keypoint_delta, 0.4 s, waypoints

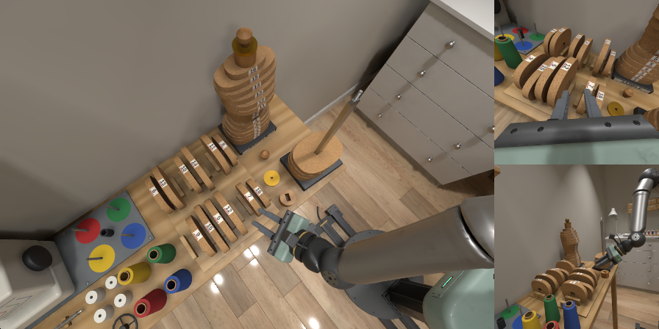R 25 622 69, -68 54 50, 45 -22 86, 26. Base. Camera 756, -2 94 34, 100 2 0

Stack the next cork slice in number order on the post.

R416526416529501546560521523
